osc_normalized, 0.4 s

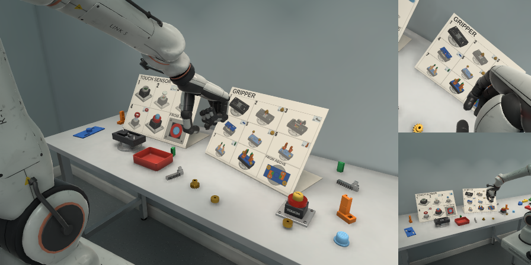R 550 -18 215, 2 0 -100, 94 -33 2, 10, tips 24 44 154, 25 90 157, 9 62 105, -14 57 94, -30 55 85. Base. Camera -119 -393 521, 80 47 -37, 50 -87 -1

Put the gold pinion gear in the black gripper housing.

[0.002, -0.001, -0.259, 0.000, 0.000, 0.000, 0.86, 0.000, 0.000, 0.000, 0.000, 0.000, 0.000, 0.000, 0.000, 0.000, 0.000, 0.000, 0.000, 0.000, 0.000, 0.000, 0.000, 0.000, 0.000]
